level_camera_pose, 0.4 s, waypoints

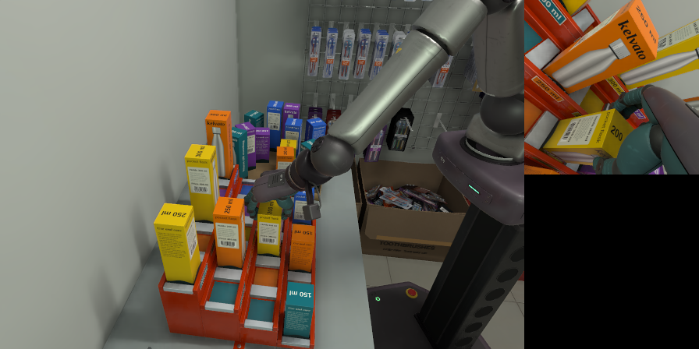R 23 543 597, 4 95 30, -99 -1 14, 47, tips 14 15 124, 24 77 126, 6 77 125, -10 43 56, -22 42 51. Base. Camera 721, 1 59 81, 100 -1 0
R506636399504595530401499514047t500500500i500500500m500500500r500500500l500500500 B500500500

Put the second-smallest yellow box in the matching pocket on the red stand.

R506635399504595530401500514055t500495500i500505500m500504500
